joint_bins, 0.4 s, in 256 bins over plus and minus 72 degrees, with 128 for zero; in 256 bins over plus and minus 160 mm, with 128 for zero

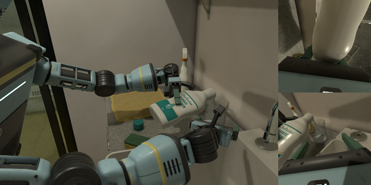R joints 88 -12 -27 31 -99 38 -67, 751 115 151, 50 82 -27, 85 -52 0, 110. L joints 83 26 -23 47 -76 96 5, 635 223 159, -2 -94 -35, -3 -35 94, 58. Torso joints 411. Camera 510 -467 555, -3 91 -42, 100 0 -6

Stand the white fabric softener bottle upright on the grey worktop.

128 128 128 128 128 128 128 255 124 129 130 136 124 124 122 125 128
